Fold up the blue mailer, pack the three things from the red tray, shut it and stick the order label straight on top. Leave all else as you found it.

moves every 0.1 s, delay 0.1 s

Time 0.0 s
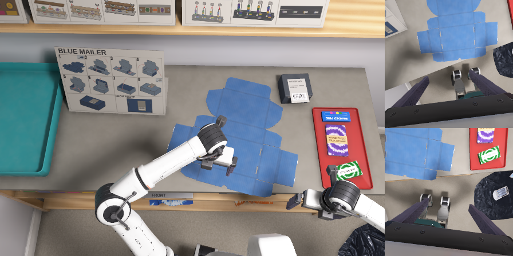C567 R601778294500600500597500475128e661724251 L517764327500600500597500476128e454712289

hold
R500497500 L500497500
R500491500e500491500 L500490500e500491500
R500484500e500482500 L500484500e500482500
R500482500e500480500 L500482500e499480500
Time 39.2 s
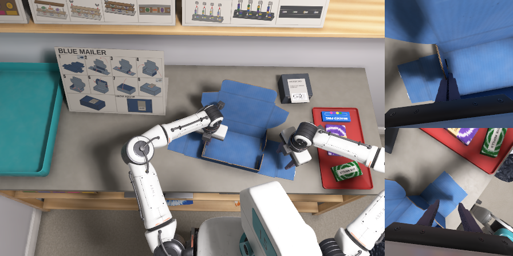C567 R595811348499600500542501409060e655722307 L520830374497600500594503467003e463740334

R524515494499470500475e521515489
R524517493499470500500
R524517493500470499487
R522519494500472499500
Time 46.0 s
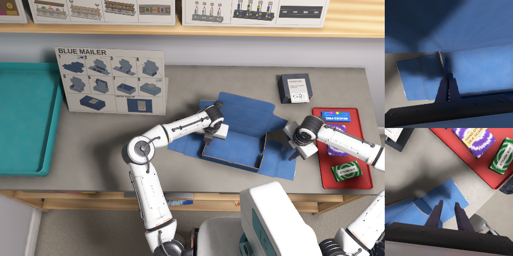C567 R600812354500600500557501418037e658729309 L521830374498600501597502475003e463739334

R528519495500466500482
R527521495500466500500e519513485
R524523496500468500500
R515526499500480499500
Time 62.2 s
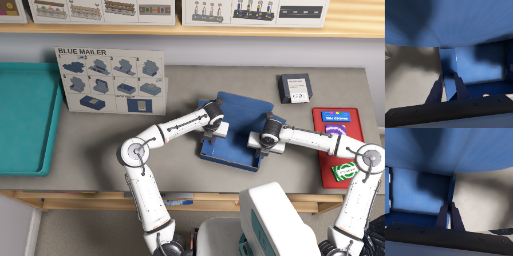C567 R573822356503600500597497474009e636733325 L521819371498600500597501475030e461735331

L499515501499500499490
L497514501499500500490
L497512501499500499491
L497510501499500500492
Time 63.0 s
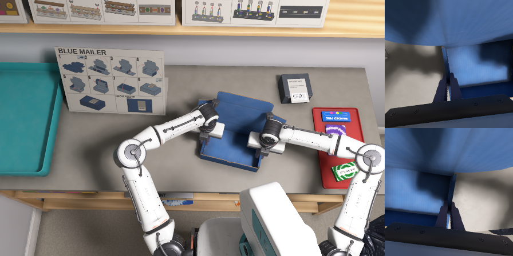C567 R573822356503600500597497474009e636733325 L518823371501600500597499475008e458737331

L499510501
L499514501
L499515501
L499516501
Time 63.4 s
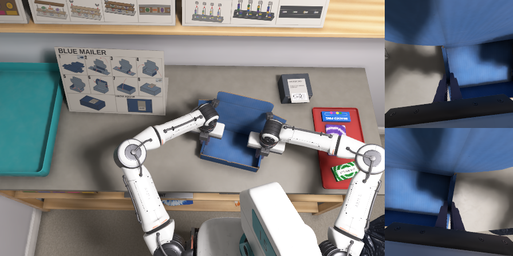C567 R573822356503600500597497474009e636733325 L518823371500600500597500475008e458737331

hold
hold
hold
hold
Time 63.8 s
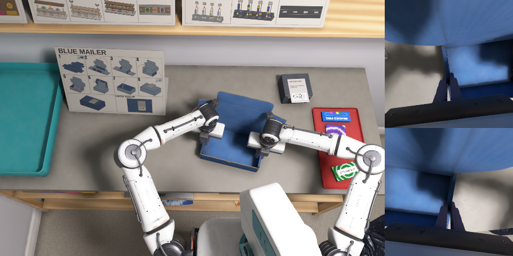C567 R573822356503600500597497474009e636734325 L518823372500600500597500475008e458737331

L499516501499500500537
hold
hold
L499510502
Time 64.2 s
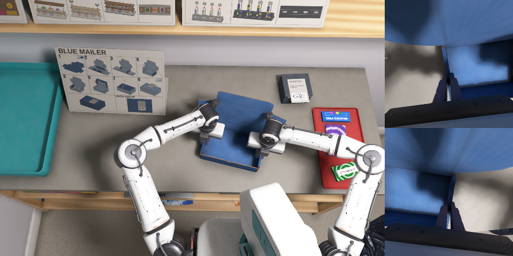C567 R573822356503600500597497474009e636734325 L518824371500600500597500475019e458738331

hold
hold
L498499503500501500540
L490493507502508500540
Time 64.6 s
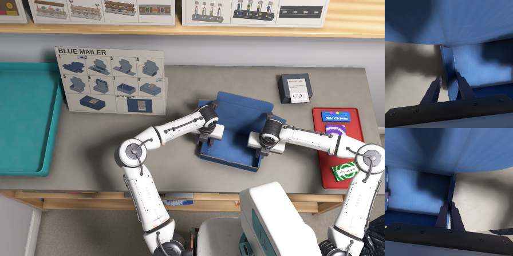C567 R573822356503600500597497474009e636733325 L518827371500600500597500475045e458739331

L484488511504515500521e487493491
L490484511507522500500
L500483510510526501500
L506484509513529503500
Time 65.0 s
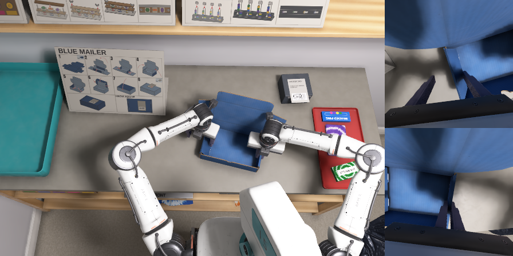C567 R573822356503600500597497474009e636733325 L514821375501600506589501455088e453736329

L507487509514531503500e492493492
L507491508515532505500e491493491
L506495506516531507500e491494491
L506497504517531508500e491496492
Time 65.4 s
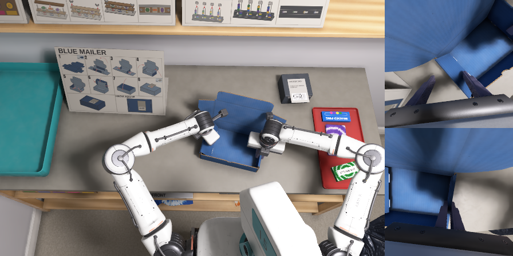C567 R573822356503600500597497474009e636733325 L517815377505596526560518422088e450733325

L506498503517531510500e493496493
L506500501514531516500
L506504500510529520500
L504511500505521517500
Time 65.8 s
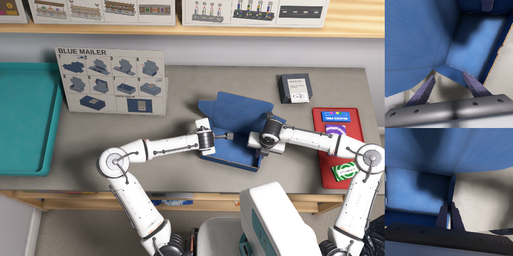C567 R573822356503600500597497474009e636733325 L521813378508588547515545412088e448731323

L499519502500512512500
L496523503498506508500
L495520503498504506500
R505516499 L495521502
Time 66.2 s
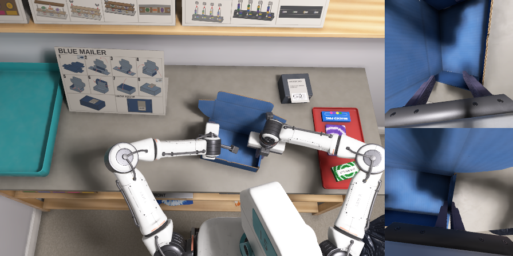C567 R573822356503600500597497474009e636733325 L523817377504587550487550414088e453731326

L495523501
L495523501
L495520501
L496516501
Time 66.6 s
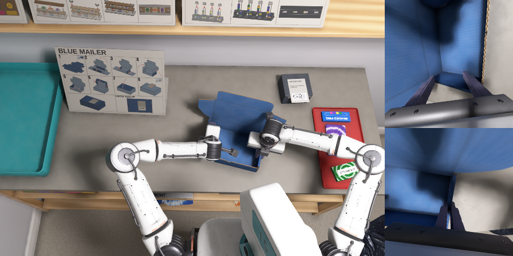C567 R573822356503600500597497474009e636734325 L523818377503585553484553417088e454732327

R505516499498500495536 L497513500e505499502
hold
hold
L497513501
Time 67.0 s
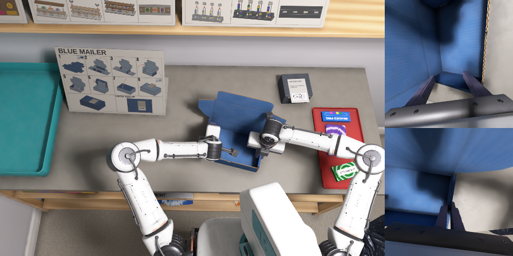C567 R573822356503600500597497474009e636734325 L523818377503585553484552416088e454731327

hold
hold
R501499501500498500540
R508494503502492503540
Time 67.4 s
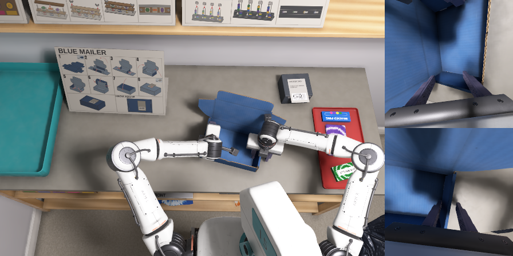C567 R575826356507600499596493474045e634735326 L523818378502585552483552416088e455730326

R514487505504484505522
R511483508507478501500e518490489
R502482510509474496500e502485493
R497484511510471493500
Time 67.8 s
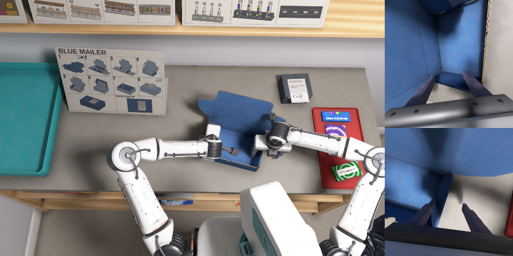C567 R579821357502600506600498495085e642733322 L523818378502585552484552416088e455730327

R496487511511469491500
R496490510512468488500
R496494508512469486500e487487499
R496496506511470485500e484486499
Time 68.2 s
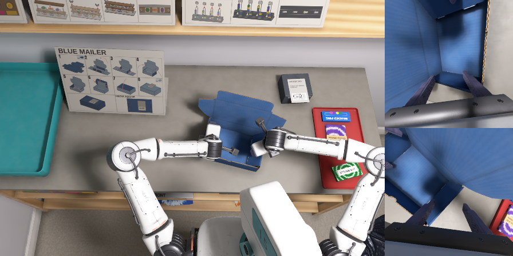C567 R577815362509596525591482538089e639727321 L523818378502585552484552416088e455730327

R495498504510470483500
R494500503506469480500
R493504503501470477500
R495510502497479482500
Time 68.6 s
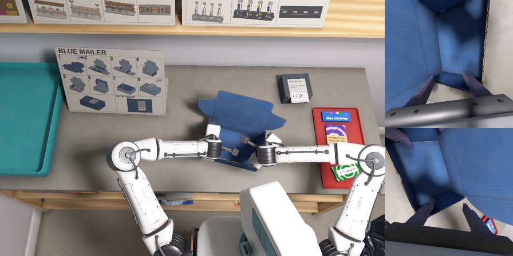C567 R574813364516588544557455569089e631722322 L523818378502585552484552416088e455730327

R500517501496488489500
R503520501495494494500
R504520500495496496500e494507505
R503520500
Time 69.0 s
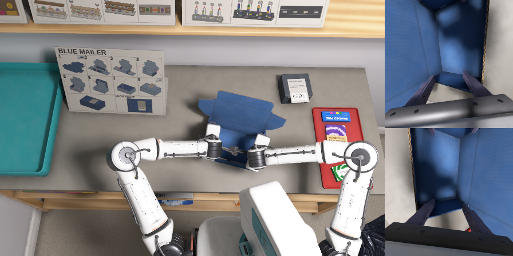C567 R572817364521587545531450581089e623724325 L523818378503585552484552416088e455730327

R503522500
R504521500
hold
R504519499
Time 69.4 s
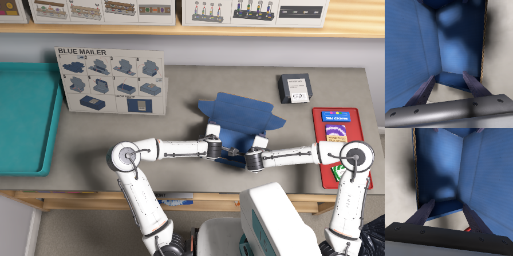C567 R572818364523585548528447580090e621724325 L523818378503585552484552416088e455730327

hold
hold
R502507499 L497505498
R500495500 L498496498494499501500
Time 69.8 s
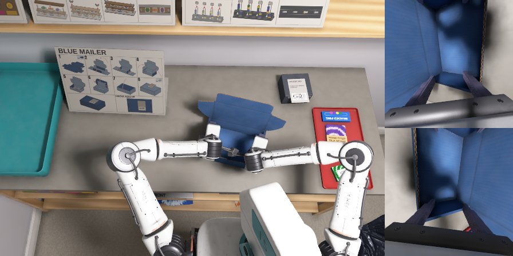C567 R572818365524585548528447580089e620724325 L523818378503585552484552416088e455730327

R498484501491503504500 L500486499491497500500
R498476500490507508500 L501477499489493498500
R503474490485510515500 L493474492481489494500
R513475479481513520500 L482474486475485491487
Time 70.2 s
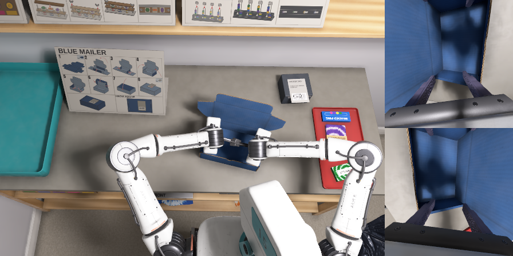C567 R571810364518592535537460584088e625723323 L523811377501592540491539409087e455728325

R528486476486516515500e552503480 L477482489480478491500
R542499478493518507500e544502478 L476493495489471494473e492499494
R549506484496519503500e541505478 L475500499494466497500e495496495
R551507491497519502500e539509478 L476500500495465498474e496497496
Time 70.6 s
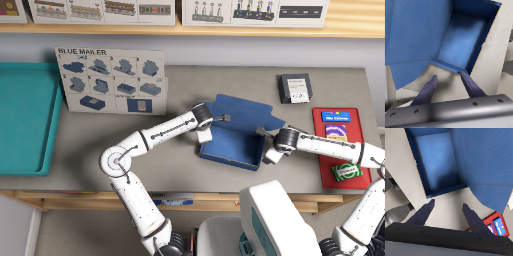C567 R585806354505598518563483576088e646724315 L513804374503599516529515406062e449728322

R550508501497518502500e534512479 L476500499494466499500e496498496
R550509509497518502503e529514481 L476499500494466498487e496499496
R549509514497518502500e524514484 L476499500495466498500e495500495
R548509517497518501508e519513487 L477499499495467498486e494500495
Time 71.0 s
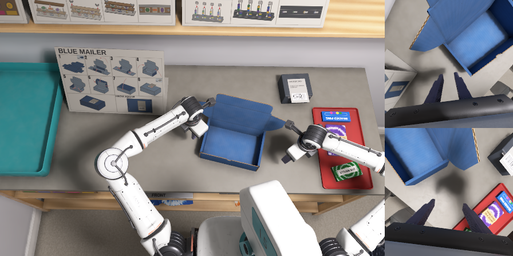C567 R607809355505599512582489556088e662729305 L502804374499600508573506432034e447727320

R547508519497518501500e514512490 L477499499494467498500e494500496
R546507520498518502505e511511492 L478499500495469498500e495501496
R545507521498519502500e509511494 L487500500497480499500
R546507521498519502505e505509498
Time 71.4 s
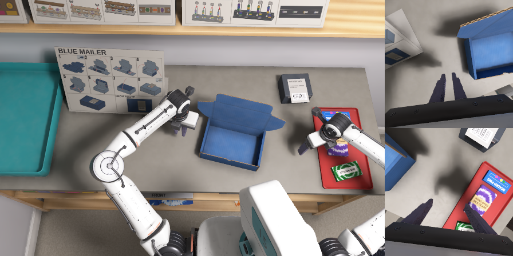C567 R627812363504600506594494532101e669734299 L493803374500600500596500473020e444727318

R546507522498518502500
R546507522498517502505
R545507522498517501500
R541507520498517501500
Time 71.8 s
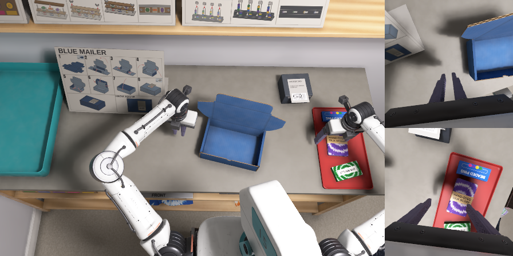C567 R648815371501600501600499506111e671739299 L493803374500600500597500475020e444727318

R526504513499511501500
hold
hold
hold
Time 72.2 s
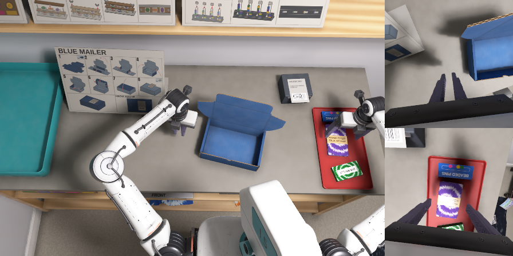C567 R657817375499600500600501492111e670742302 L493803374500600500597500475020e444727318

hold
hold
L499500499
R500500499 L499499498
hold
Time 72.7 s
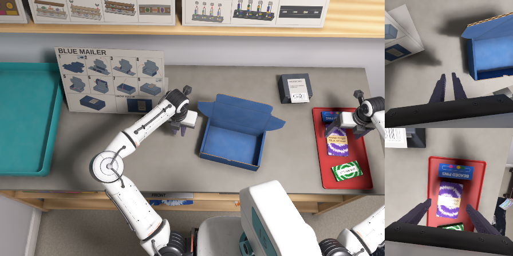C567 R657817375500600500600500493111e670741302 L493803374500600500597500475020e444727318

hold
hold
R500512500
R500524500
R501530500
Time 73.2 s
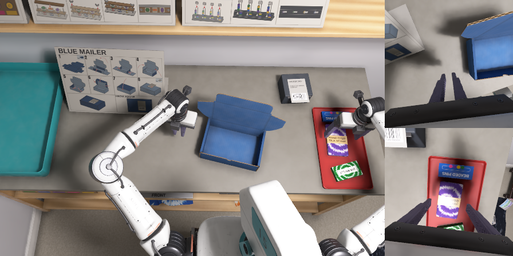C567 R657818375500600500600500493111e670742302 L492803374500600500597500475020e443727317

R501527500
R500516500
hold
R500500500
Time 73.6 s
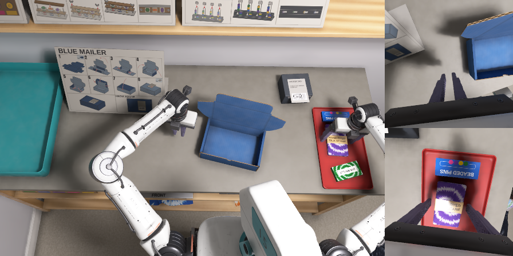C567 R657829375500600500600500493111e670746303 L492803374500600500597500475020e443727317

R500500500500500500460
R500500500500500500460
R500500500500500500460
hold
hold
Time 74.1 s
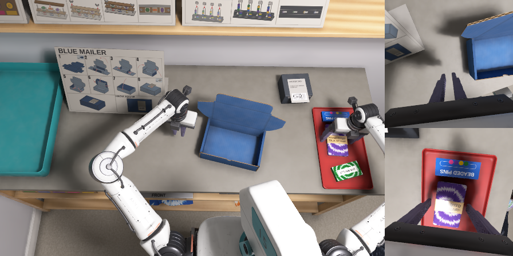C567 R657829375500600500600500493101e670746303 L492803374500600500597500475020e443727317

R500500500500500500460
R500500500500500500490
R500500500500500500490
R500500500500500500490
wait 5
R500479500
R498460500
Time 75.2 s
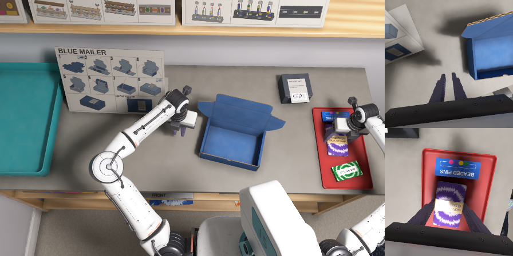C567 R657828375500600500600500493084e670746303 L492803374500600500597500475020e443727317

R490457496500495500500
R482468492499489499500
R474480488499483499500
R468490486500478500500
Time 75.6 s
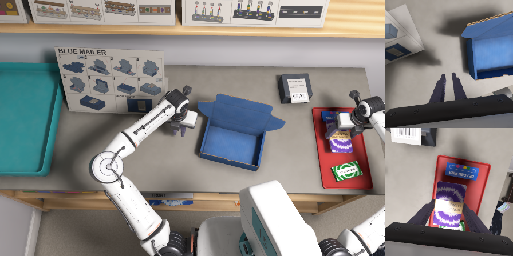C567 R650811372501600500600499508084e670740300 L492803374500600500597500475020e443727317

R465495484500476501500e500494497
R464496483499476501500
R463496483499476500500
R463496484500476500500
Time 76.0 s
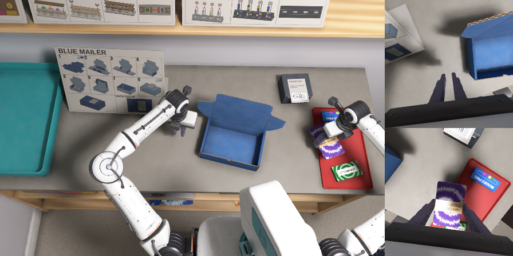C567 R636810367501600500592499539084e670739300 L492803374500600500597500475020e444727317

R463497483500476501500
R463497483499475501500
R462497483499475501500e490492509
R463497483499476500500
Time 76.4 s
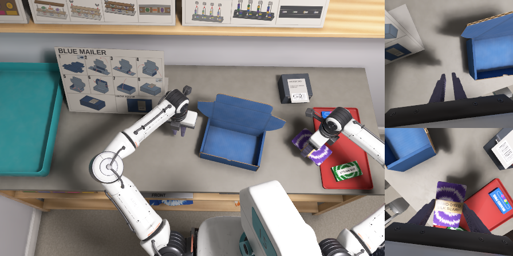C567 R620808360501600500571500570084e668738302 L493803374500600500597500475020e444727317

R463496484500476500500
R463497483500476501500 L500501500
R463497483499476501500
R466497484499477501500e484493512
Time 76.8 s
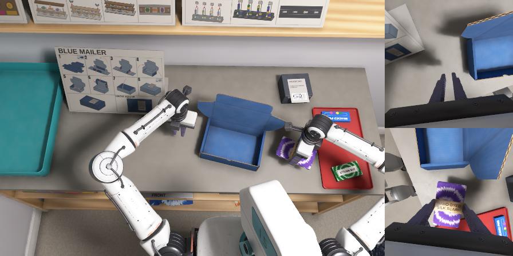C567 R603807353500600500541500591084e663734307 L492803374500600500597500475020e444727317

R478498491500486500500
R493499497
R500500500500500501500
R501500500
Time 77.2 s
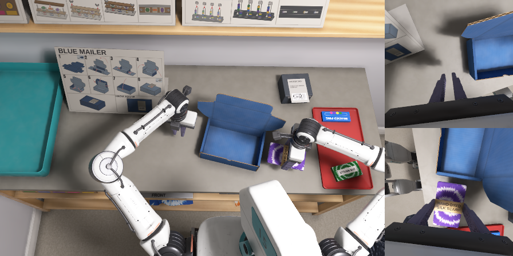C567 R596806350501600500525500597084e659732310 L492803374500600500597500475020e443727317

R496500501
R478500506
R459501512
R450502515
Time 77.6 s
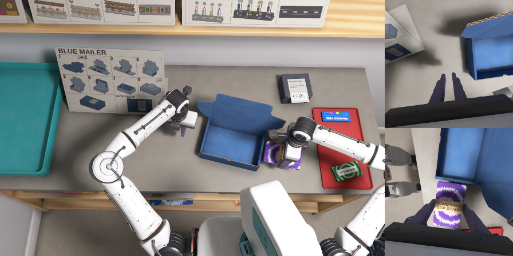C567 R589806352500600500525500597084e656732313 L493803374500600500597500475020e443727317

R449501515e454496523
R450501515e453497520
R449501516e452500517
R449502516e451504515
